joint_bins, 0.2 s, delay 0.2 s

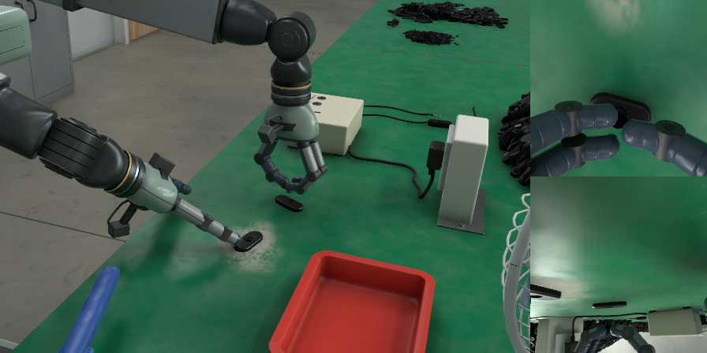R joints -17 64 61 59 -36 -170, 565 113 20, 42 65 -63, -83 56 2, 126, tips 0 -76 145, 12 74 147, -12 74 147. L joints 5 80 199 1 -77 -20, 665 224 32, 4 -1 -100, -97 26 -4, 1, tips 0 11 130, 12 -9 130, -12 -6 130. Torso joints 635. Camera 891 -609 475, -27 85 -44, 95 32 4

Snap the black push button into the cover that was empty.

128 128 128 128 128 128 238 128 128 128 128 128 128 128 128 128 128 128 128 128 128 128 0 128 128 128 128 128 128 128 128 128 128
